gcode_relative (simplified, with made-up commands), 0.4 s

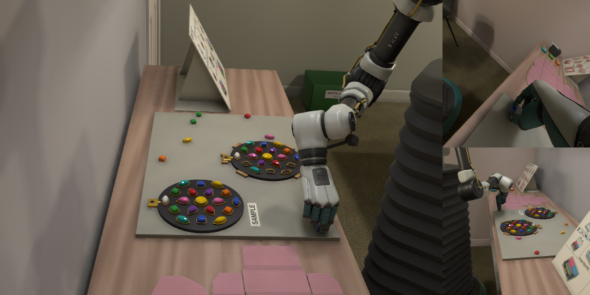R 323 -232 828, 0 1 -100, 70 71 1, 5, tips 15 33 125, 16 62 127, 6 44 74, -10 40 66, -21 39 59. Base. Camera 1217 31 1510, -75 -45 -49, -55 83 6

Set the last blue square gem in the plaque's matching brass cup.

G91 G1 X-0.3 Y0.0 Z3.9 A0.0 B0.0 C0.0 S0.0
M100 (thumb) 0.9 4.0 -0.9
M100 (index) 0.4 -3.1 -0.8
M100 (middle) 0.3 0.1 -4.0
M100 (ring) 0.1 0.1 -3.9
M100 (little) 0.5 0.0 -2.8
